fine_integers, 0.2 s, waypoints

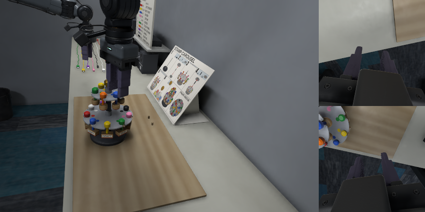R 109 -403 297, 0 1 -100, 17 -99 -1, 38. L 222 213 194, 0 0 -100, -65 -76 0, 40. Base. Camera -113 -877 537, 54 70 -48, 82 -56 11
10879,-40270,29661,-31227,-2607,-56,3784,22240,21299,19392,-29492,10823,22,3996,0,0,0

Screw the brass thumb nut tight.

10478,-41931,29661,-31176,-3152,-54,3784,22190,21335,19334,-29475,10877,15,3996,-8,-1,-5
